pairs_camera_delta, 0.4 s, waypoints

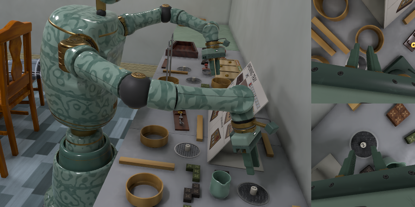R 288 188 833, 26 94 22, -58 33 -74, 36. L 299 -153 1399, 13 99 10, -90 16 -41, 18. Base. Camera 618, 4 -90 -44

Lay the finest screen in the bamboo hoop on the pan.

R: position x=+16 y=+31 z=+1 rotation rx=-0.5 ry=+4.3 rz=+1.7 | L: position x=+0 y=+0 z=+0 rotation rx=-0.1 ry=+0.1 rz=+0.0 | base forward=+0 left=+0 turn_left=+0.0
